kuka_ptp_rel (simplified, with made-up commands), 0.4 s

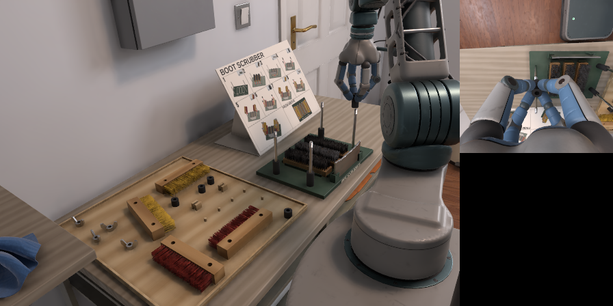R joints 80 -24 29 83 -2 68 -96, 341 -520 189, 1 1 -100, 74 67 1, 15, tips 0 -16 157, 17 0 157, 0 18 157, -17 0 157. Torso joints 579. Base. Camera -45 499 584, 58 -67 -47, -78 -62 -8

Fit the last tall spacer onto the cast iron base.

PTP_REL {A1 0.53, A2 1.29, A3 1.31, A4 0.09, A5 -4.45, A6 -1.09, A7 2.05}
GRIP(0.5)
SET_thumb({thumb_x 0.0, thumb_y 0.5, thumb_z 0.5})
SET_ring({ring_x -0.3, ring_y 0.0, ring_z -0.1})
